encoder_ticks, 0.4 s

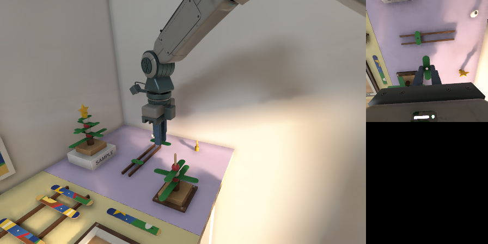R joints 1 52 17 80 -17 50 -18, 665 95 103, 1 1 -100, 62 -78 0, 17. Torso joints 560. Camera 167 274 392, 81 -42 -40, -46 -89 1
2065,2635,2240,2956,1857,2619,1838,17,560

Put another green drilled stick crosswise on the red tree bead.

2092,2469,2258,3186,1876,2560,1860,0,559
